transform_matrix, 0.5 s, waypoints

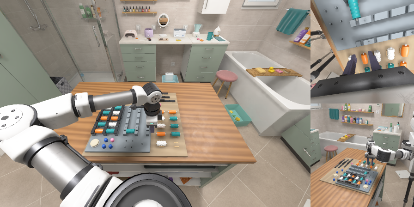R 585 -51 91, 0 0 -100, 99 -16 0, 36. Base. Camera 251 -13 589, 71 -11 -70, -16 -99 0
matrix: 0.156 0.988 -0.004 0.585 0.988 -0.156 0.003 -0.051 0.002 -0.004 -1.000 0.091; gripper: 0.036
base: 0.000 0.000 0.000

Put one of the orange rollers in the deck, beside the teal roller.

matrix: 0.157 0.988 -0.004 0.576 0.988 -0.157 -0.001 -0.099 -0.001 -0.004 -1.000 0.067
